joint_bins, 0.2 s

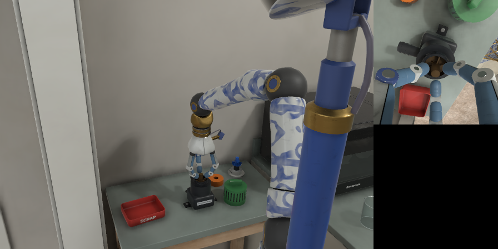R joints 49 30 44 99 -25 60 -148, 503 -129 984, 0 -1 -100, -88 47 0, 24, tips 0 -20 146, 18 10 145, -17 10 145. Torso joints 528. Base. Camera -265 539 1622, 72 -56 -41, -62 -79 0

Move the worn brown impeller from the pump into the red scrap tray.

127 130 127 130 126 125 129 38 128 129 129 128 128 129 127 129 129 128 128 128 128
